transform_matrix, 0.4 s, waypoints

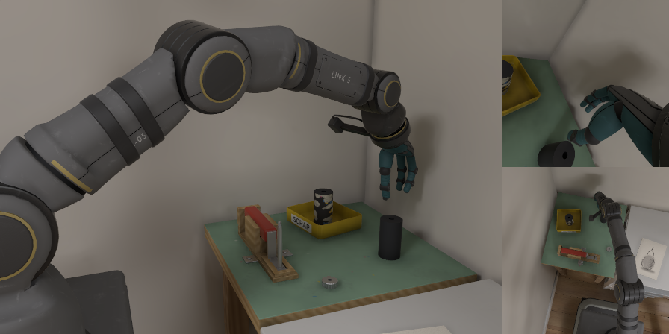R 658 205 109, 0 0 -100, 91 42 0, 46, tips 12 10 105, 20 68 106, 6 68 105. Base. Camera 166 -474 388, 30 91 -28, 95 -31 -2
matrix: -0.418 0.908 -0.003 0.658 0.908 0.418 0.000 0.205 0.002 -0.003 -1.000 0.109; gripper: 0.046; thumb: 0.012 0.010 0.105; index: 0.020 0.068 0.106; middle: 0.006 0.068 0.105
base: 0.000 0.000 0.000

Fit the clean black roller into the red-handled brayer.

matrix: -0.384 0.923 -0.001 0.631 0.923 0.384 0.000 0.172 0.001 0.000 -1.000 0.111; thumb: 0.013 0.010 0.105; index: 0.020 0.069 0.106; middle: 0.006 0.069 0.105
